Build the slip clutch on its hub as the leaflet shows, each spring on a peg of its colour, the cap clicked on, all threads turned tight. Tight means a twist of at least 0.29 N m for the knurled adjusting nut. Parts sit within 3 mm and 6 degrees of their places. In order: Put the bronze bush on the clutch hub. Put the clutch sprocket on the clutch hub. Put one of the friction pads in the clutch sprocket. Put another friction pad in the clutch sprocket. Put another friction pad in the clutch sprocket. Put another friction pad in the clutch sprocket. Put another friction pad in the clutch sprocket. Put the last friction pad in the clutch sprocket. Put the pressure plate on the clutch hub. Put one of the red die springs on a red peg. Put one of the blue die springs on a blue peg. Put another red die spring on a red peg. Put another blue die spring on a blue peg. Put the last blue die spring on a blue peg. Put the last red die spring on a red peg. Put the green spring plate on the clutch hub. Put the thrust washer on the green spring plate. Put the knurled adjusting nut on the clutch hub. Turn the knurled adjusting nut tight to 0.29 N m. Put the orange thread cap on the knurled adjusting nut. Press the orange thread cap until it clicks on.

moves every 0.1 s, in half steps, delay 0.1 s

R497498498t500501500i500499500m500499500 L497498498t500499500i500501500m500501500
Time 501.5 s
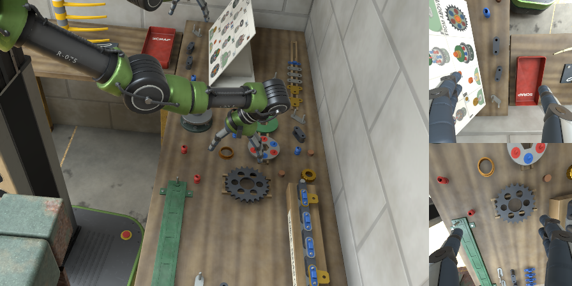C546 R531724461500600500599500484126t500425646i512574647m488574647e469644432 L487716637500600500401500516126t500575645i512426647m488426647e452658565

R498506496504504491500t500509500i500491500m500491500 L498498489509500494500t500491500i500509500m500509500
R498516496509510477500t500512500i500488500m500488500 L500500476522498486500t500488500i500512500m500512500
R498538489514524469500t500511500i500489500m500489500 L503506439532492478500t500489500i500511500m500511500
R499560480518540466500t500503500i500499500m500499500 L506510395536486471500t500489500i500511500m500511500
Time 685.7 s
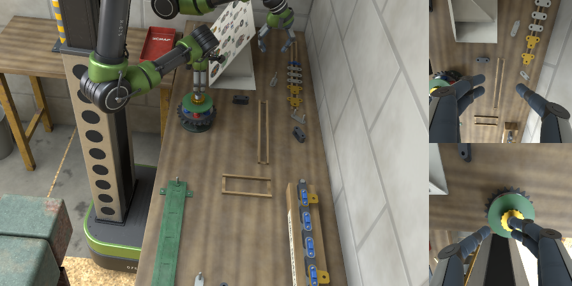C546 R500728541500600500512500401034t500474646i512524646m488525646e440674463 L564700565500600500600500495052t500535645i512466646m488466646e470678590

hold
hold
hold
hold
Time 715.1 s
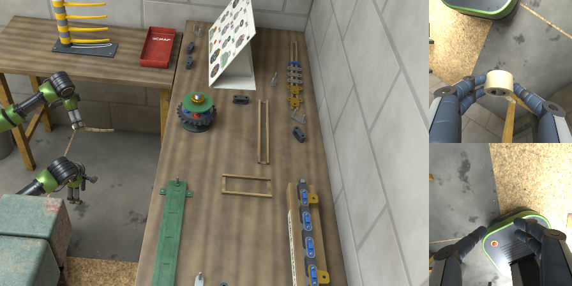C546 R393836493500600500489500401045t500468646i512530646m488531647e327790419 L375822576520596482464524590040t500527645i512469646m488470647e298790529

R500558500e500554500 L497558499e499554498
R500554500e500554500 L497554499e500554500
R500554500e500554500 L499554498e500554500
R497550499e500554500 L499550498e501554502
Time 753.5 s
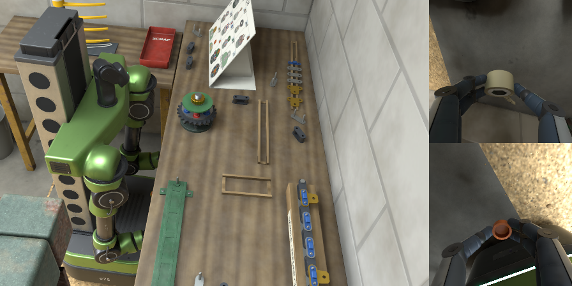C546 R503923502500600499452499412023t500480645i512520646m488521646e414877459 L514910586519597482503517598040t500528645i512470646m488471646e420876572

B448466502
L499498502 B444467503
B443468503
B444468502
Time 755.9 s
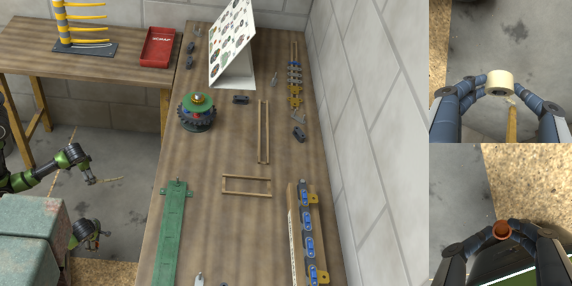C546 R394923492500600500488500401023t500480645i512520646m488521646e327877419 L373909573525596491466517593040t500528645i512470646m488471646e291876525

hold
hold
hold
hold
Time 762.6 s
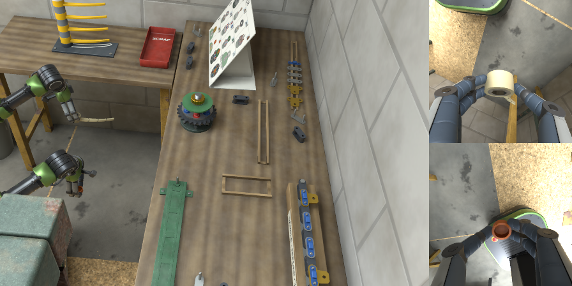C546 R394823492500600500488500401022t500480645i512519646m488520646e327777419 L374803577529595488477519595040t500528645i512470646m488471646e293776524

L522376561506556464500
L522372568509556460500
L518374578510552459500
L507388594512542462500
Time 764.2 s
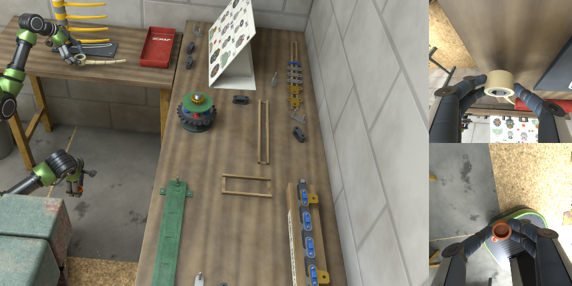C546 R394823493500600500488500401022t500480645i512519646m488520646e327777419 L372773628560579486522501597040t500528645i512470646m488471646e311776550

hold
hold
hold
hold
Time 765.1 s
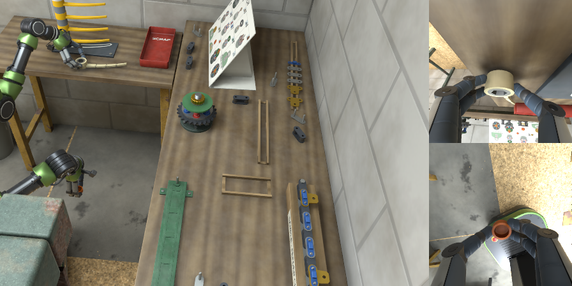C546 R394823493500600500488500401022t500480645i512519646m488520646e327777419 L372777628560579486522501598040t500528645i512470646m488471646e311776548

L499506498
L499506498
L499506498
L499506498
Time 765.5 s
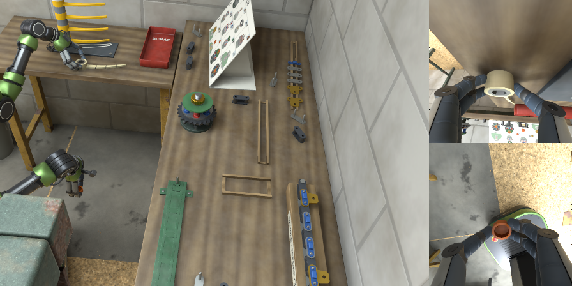C546 R394823493500600500488500401022t500480645i512519646m488520646e327777419 L372778628560579486522500598040t500528645i512470646m488471646e311776547

L499508498
L499496498
hold
hold
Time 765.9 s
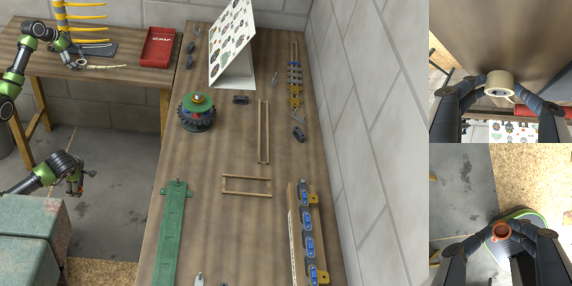C546 R394823492500600500488500401022t500480645i512519646m488520646e327777419 L372778628560579486522501598040t500528645i512470646m488471646e311776547

hold
hold
hold
L499498498t500485496i500509498m500515496
Lt500497500i500502500m500503500
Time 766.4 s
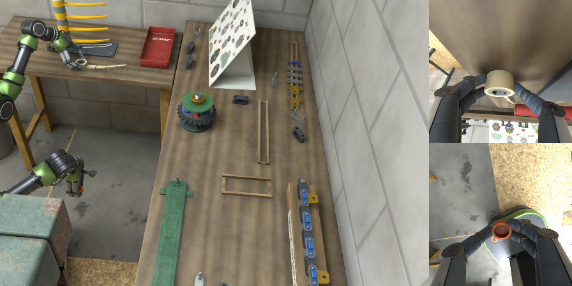C546 R394823493500600500488500401022t500480645i512519646m488520646e327777419 L372778628560579486522501598040t500528645i512470646m488471646e311776547

Lt500501500i500499500m500499500
Lt500502500i500498500m500498500
Lt500503500i500497500m500497500
Lt500507500i500494500m500494500
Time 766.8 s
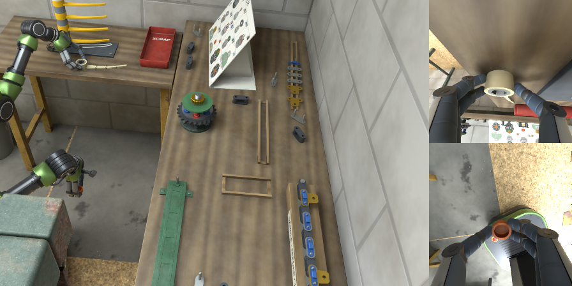C546 R394823492500600500488500401022t500480645i512519646m488520646e327777419 L372778628560579486522500598046t500531645i512468646m488468647e311776547

Lt500512500i500490501m500490500
Lt500509500i500493501m500492500
hold
Lt500502500i500497500
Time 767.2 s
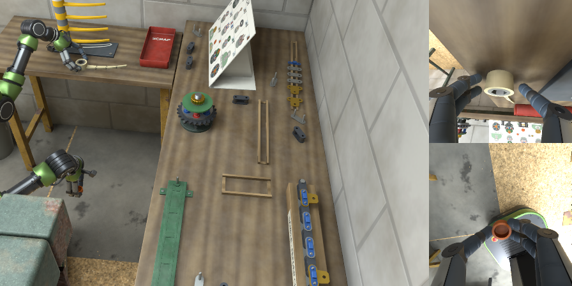C546 R394823492500600500488500401022t500480645i512519646m488520646e327777419 L372778628560579486522501598065t500542646i512460647m488459647e311776547

hold
hold
Li500498500
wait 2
L499486498
L499472498
L498456497
L500444493501498502500i500501500
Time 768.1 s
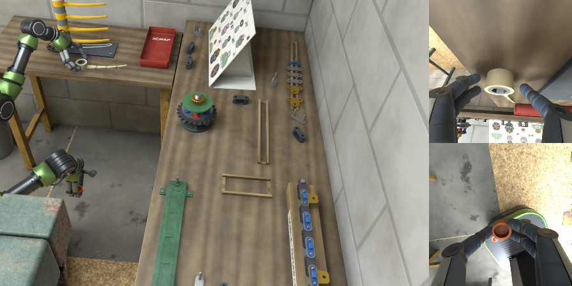C546 R394823493500600500488500401022t500480645i512519646m488520646e327777419 L372776628560579486522501598066t500542646i512458647m488459647e311776549

L501432478500496507500
L506422464498494513500
L507416449496492516500
L509416445497490518500
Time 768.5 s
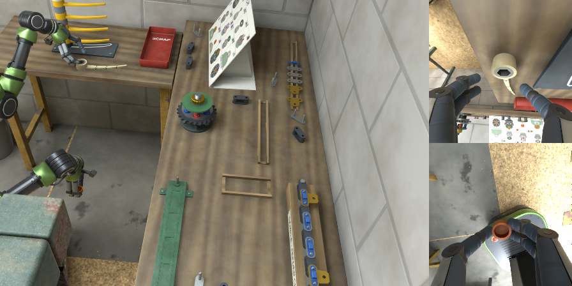C546 R394823493500600500488500401022t500480645i512519646m488520646e327777419 L372765625557581487520502598066t500542646i512459647m488459647e314775554

L509428448496492516500
L506444459497494514500
L504464475498496508500
hold
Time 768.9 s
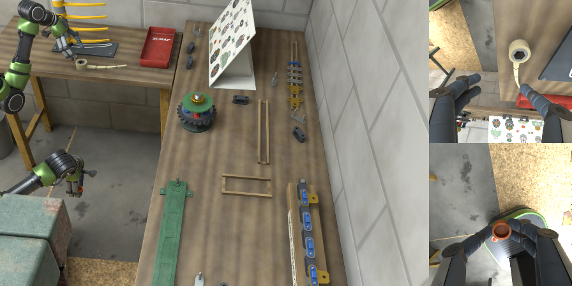C546 R394823492500600500488500401022t500480645i512519646m488520646e327777419 L374754617550586488515505599066t500542646i512459647m488459647e319773559

hold
hold
hold
R499498498 L499498498
R499492498e500494500 L499492498e500494500
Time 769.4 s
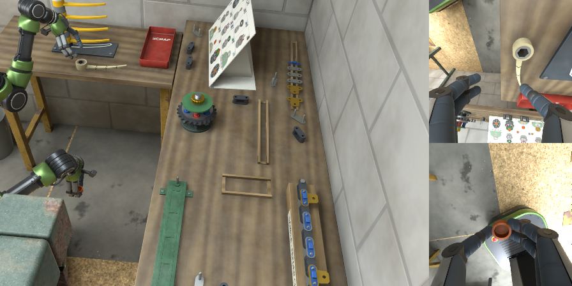C546 R394823492500600500488500401022t500480645i512519646m488520646e327777419 L374753616549586488514505599066t500542646i512459647m488459647e320773559

R499486498e500486500 L499486498e500486500
R499478498e500478500 L498476497e500478500
R499470498e500468500 L498468497e499470498
R499460498e500460500 L498460497e500460500
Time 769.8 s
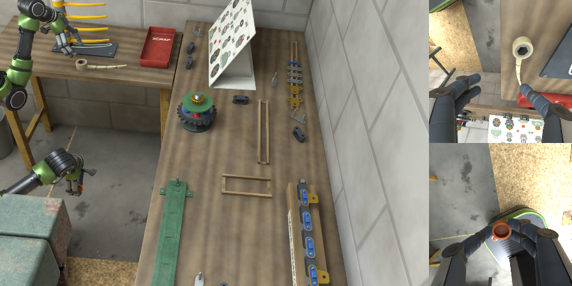C546 R394820492500600500488500401022t500480645i512519646m488520646e327774419 L374750616549586488514505599066t500542646i512459647m488459647e320770560

R499452498e501452502 L499452498e500452500
R500444500e501448502 L499444498e502446503
R500436500e501446502 L499436498e504442507
R500432500e501444502 L499430498e506440510
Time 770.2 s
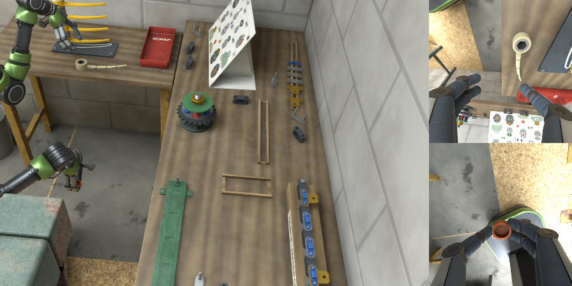C546 R394811493500600500488500401022t500480645i512519646m488520646e327766419 L374742616549586488514505599066t500542646i512459647m488459647e320762560

R499434498e501444502 L499432498e505440509
R499440498e500444500 L499438498e502442503
R499444498e500444500 L499444498e500444500
R499446498e500444500 L499446498e499444498
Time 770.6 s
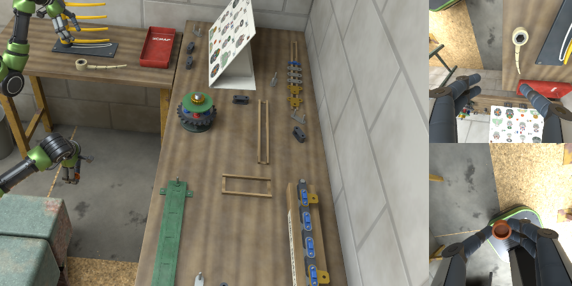C546 R394801493500600500488500401022t500480645i512519646m488520646e327757419 L374731616549586488514505599066t500542646i512459647m488459647e321752561

R499444498e500444500 L498444497e499444498
R499444498e500444500 L498442497e500444500
R499442498e500444500 L498440497e501444502
R499444498e500444500 L499442498e501444502
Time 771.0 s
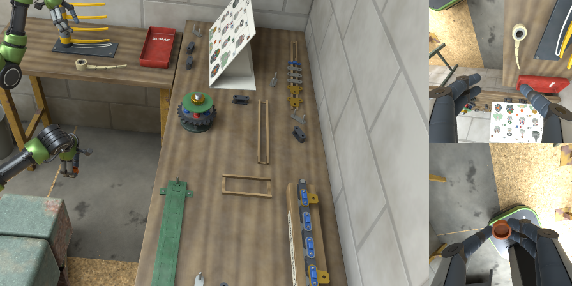C546 R394792493500600500488500401022t500480645i512519646m488520646e327748419 L374722616549586488514505599066t500542646i512459647m488459647e321743561

R499444498e500444500 L499444498e500444500
R499444498e500444500 L499444498e500444500
R499444498e500444500 L499444498e500444500
R499444498e500444500 L498444497e500444500
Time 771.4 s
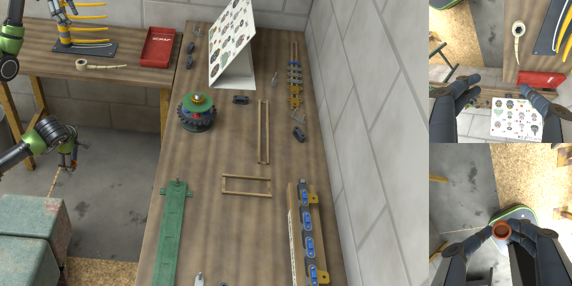C546 R394783492500600500488500401022t500480645i512519646m488520646e327739419 L374713616549586488514505599066t500542646i512459647m488459647e321734561

R499442498e500444500 L498442497e501444502
R499442498e500444500 L498442497e501444502
R499444498e500444500 L499442498e501444502
R499446498e500444500 L499444498e500444500
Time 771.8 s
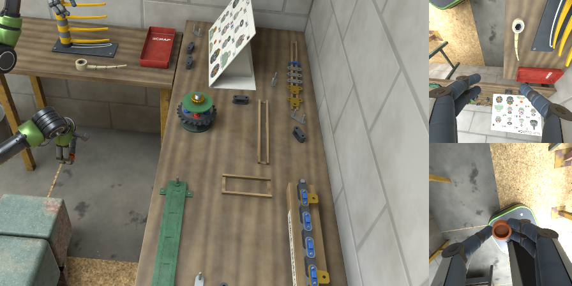C546 R394774492500600500488500401022t500480645i512519646m488520646e327730419 L374704616549586488514505599066t500542646i512459647m488459647e321725561

R499446498e500444500 L499444498e499444498
R499442498e500444500 L498442497e500444500
R499442498e500444500 L498442497e500444500
R499444498e500444500 L498444497e500444500
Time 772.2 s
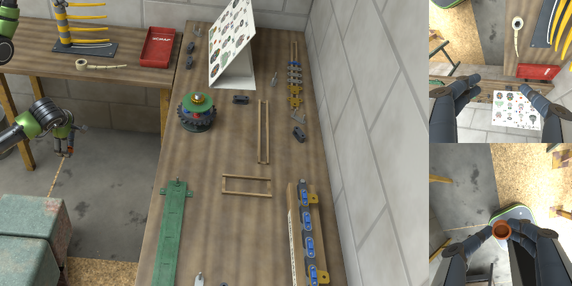C546 R394765492500600500488500401022t500480645i512519646m488520646e327721419 L374695616549586488514505599066t500542646i512459647m488459647e321716561

R499444498e500444500 L499442498e501444502
R497444499e500444500 L499444498e500444500
R497442499e500444500 L497442499e501444502
R499446498e500444500 L496444498e500444500
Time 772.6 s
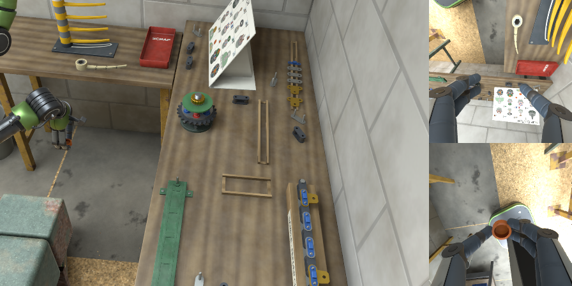C546 R394756493500600500488500401022t500480645i512519646m488520646e327712419 L374686616549586488514505599066t500542646i512459647m488459647e321707561

R499444498e500444500 L498444497e500444500
R499444498e500444500 L498442497e500444500
R499442498e500444500 L499440498e501442502
R499442498e500444500 L499442498e501442502
